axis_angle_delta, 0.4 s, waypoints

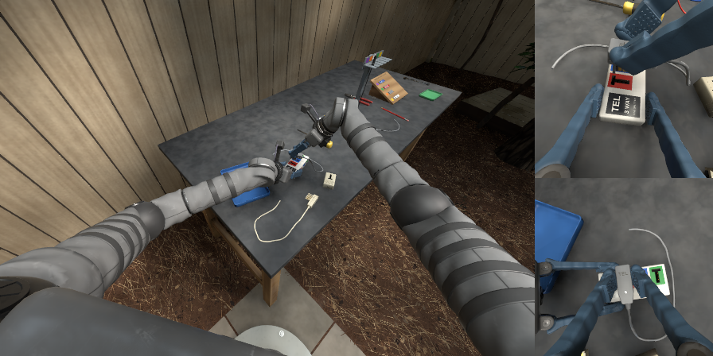R 732 57 94, 19 51 -84, 93 -36 0, 20. L 701 64 22, 75 -29 -60, -37 -93 0, 59. Camera 97 18 625, 66 16 -74, 23 -97 0

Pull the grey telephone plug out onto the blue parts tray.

right position: 0.0 0.0 0.0; rotation: 0.29 0.94 -0.19 0.1; gripper: 0.0
left position: 0.0 0.0 0.0; gripper: 7.8
